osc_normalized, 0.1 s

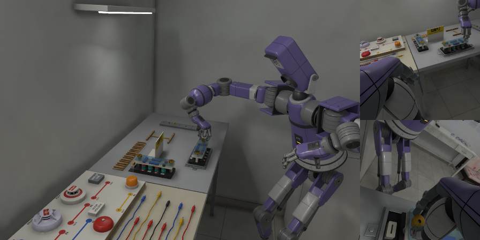R 411 -334 907, -2 1 -100, -50 86 2, 18, tips 15 30 124, 24 62 125, 7 64 126, -10 40 64. L 361 297 1062, -27 -32 -91, -76 64 0, 96, tips 15 12 123, 21 -106 124, 4 -106 125, -13 -107 122. Base. Camera 1233 985 1582, -42 -84 -35, -90 43 5

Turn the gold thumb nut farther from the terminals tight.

[0.000, 0.000, 0.000, -0.001, 0.006, -0.325, 0.94, 0.000, 0.000, 0.000, 0.000, 0.000, 0.000, -0.002, -0.007, -0.005, 0.000, 0.000, -0.008, 0.000, 0.000, 0.000, 0.000, 0.000, 0.000, -1.00, 0.000, 0.000, 0.000, 0.000, 0.000, 0.000, 0.000, 0.000, 0.000, 0.000, 0.000, 0.000, 0.000, 0.000, 0.000]
